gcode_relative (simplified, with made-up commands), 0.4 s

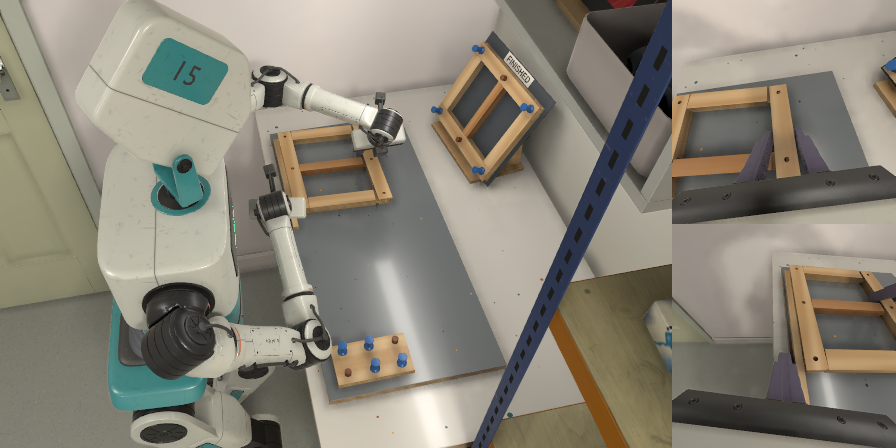R 249 295 22, 8 64 -77, 99 -13 0, 0. L 503 459 36, -3 56 -83, 100 6 0, 41. Base. Camera 213 -774 1230, 10 63 -77, 99 -16 0

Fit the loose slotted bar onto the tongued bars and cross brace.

T2 G91 G1 X-0.3 Y0.0 Z3.5 A0.0 B0.0 C0.0 S51.8
